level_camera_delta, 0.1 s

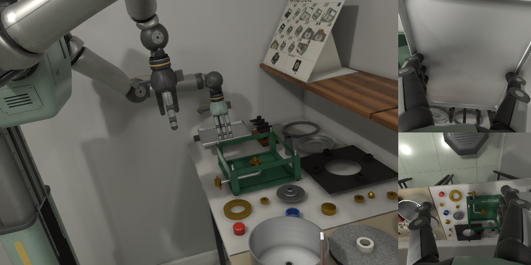R -137 310 902, 0 100 0, -18 0 98, 126, tips 0 -75 145, 23 74 147, 0 74 147, -23 74 147. L 11 560 1308, 1 100 -6, -11 6 99, 126, tips 0 87 137, 23 -80 143, 0 -80 143, -23 -80 143. Base. Camera 1448, -7 38 92, 99 17 0

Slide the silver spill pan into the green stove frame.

R500499500500500500500 L501498500500500500500t500517487i500489494m500489494r500489494 B500500500
